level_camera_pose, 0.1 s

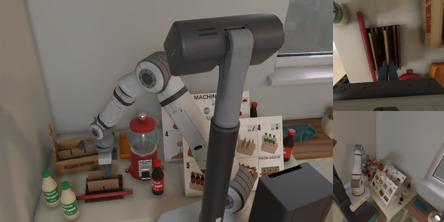R -229 865 874, 0 100 0, -14 0 99, 3. Base. Camera 943, 1 54 84, 100 -1 0
R443716468500600500486500599003 B500500500

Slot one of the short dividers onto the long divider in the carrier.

R441710470500600500501500600000
